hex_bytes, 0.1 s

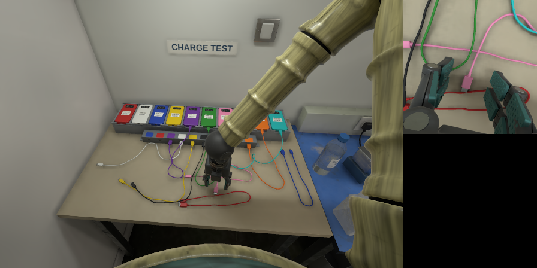R 59 645 401, 3 99 11, 98 -1 -21, 60. Base. Camera 1495, 0 70 71, 100 0 0

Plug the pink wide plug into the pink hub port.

7FB805862800800800C71800800800
